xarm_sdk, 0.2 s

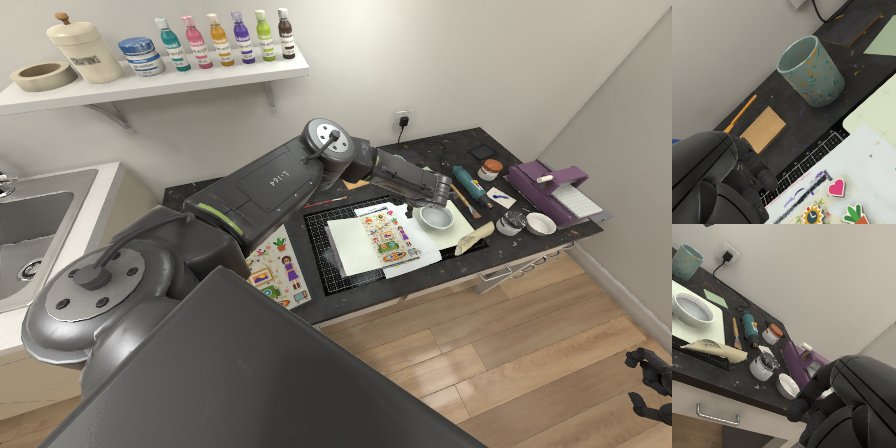R 378 -380 234, 28 9 -96, 91 28 30, 22, tips 14 15 90, 14 63 92, 6 37 62, -8 34 55, -18 33 50. L 622 97 133, 0 0 -100, -66 -75 0, 32, tips 13 -8 92, 13 -71 92, 6 -36 62, -8 -34 55, -18 -33 50. Base. Head 31 54. Camera 115 36 695, 49 30 -81, 52 -85 0
right.set_servo_cartesian([378.2, -379.6, 234.0, 162.8, -0.1, 107.0])
right.set_gripper_position(233)
right.move_thumb(13.7, 15.4, 90.3)
right.move_index(13.6, 63.5, 91.7)
right.move_middle(5.6, 36.6, 61.9)
right.move_ring(-8.3, 33.8, 55.3)
right.move_little(-17.9, 32.6, 49.8)
left.set_servo_cartesian([621.7, 97.1, 133.1, 179.9, -0.1, -41.4])
left.set_gripper_position(342)
left.move_thumb(12.8, -8.5, 92.2)
left.move_index(13.1, -70.9, 92.5)
left.move_middle(5.7, -36.2, 61.9)
left.move_ring(-8.1, -33.9, 55.2)
left.move_little(-17.7, -32.5, 49.8)
base.move(0.0, 0.0, 0.0)
head.move(31.5, 54.4)

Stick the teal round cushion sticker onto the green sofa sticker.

finish()
